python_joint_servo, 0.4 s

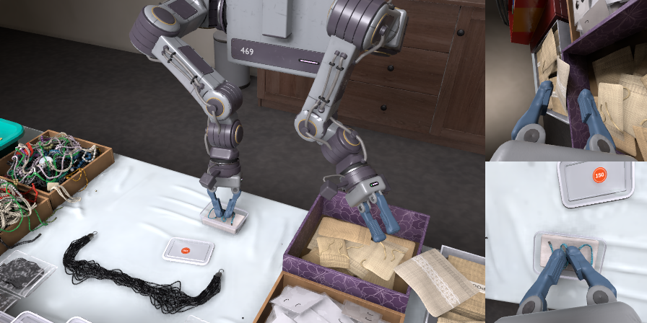R joints 98 -2 56 93 51 11 164, 386 4 36, 29 10 -95, 35 -94 0, 1. L joints 117 1 15 120 68 27 164, 397 343 127, 52 66 -53, -33 -42 -85, 36. Torso joints 412. Base. Camera 1078 405 714, -74 -38 -56, -45 89 -1
right.servo_j([1.709, -0.027, 0.986, 1.623, 0.892, 0.191, 2.856])
right.gripper.move(0.001)
left.servo_j([2.050, 0.014, 0.265, 2.102, 1.192, 0.478, 2.858])
left.gripper.move(0.036)
torso.move(0.412)
base.move(0.000, 0.000, 0.000)

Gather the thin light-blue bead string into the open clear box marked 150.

right.servo_j([1.708, -0.026, 0.986, 1.624, 0.891, 0.192, 2.856])
right.gripper.move(0.018)
